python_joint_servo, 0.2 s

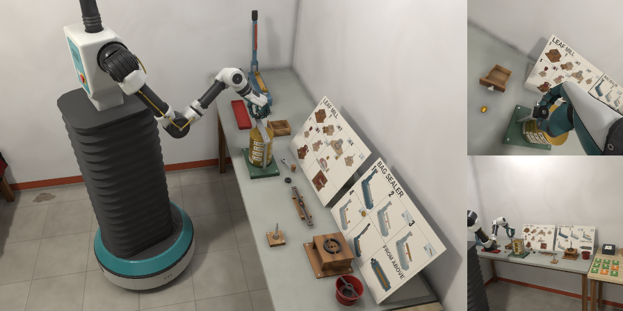R joints 23 11 101 -10 -93 32, 520 -349 221, 1 1 -100, 80 -59 0, 23, tips 15 27 124, 23 65 125, 7 66 125, -9 40 63, -21 40 56. Torso joints 429. Base. Camera -392 -1488 1215, 43 63 -65, 82 -57 0
arm.servo_j([0.409, 0.193, 1.754, -0.172, -1.615, 0.555])
arm.gripper.move(0.023)
arm.move_thumb(0.015, 0.027, 0.124)
arm.move_index(0.023, 0.065, 0.125)
arm.move_middle(0.007, 0.066, 0.125)
arm.move_ring(-0.009, 0.040, 0.063)
arm.move_little(-0.021, 0.040, 0.056)
torso.move(0.429)
base.move(0.000, 0.000, 0.000)

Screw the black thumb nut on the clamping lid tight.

arm.servo_j([0.519, 0.064, 1.551, -0.535, -1.743, 0.962])
arm.gripper.move(0.009)
arm.move_thumb(0.016, 0.031, 0.123)
arm.move_index(0.023, 0.063, 0.124)
arm.move_middle(0.007, 0.063, 0.124)
arm.move_ring(-0.010, 0.040, 0.061)
arm.move_little(-0.021, 0.039, 0.055)
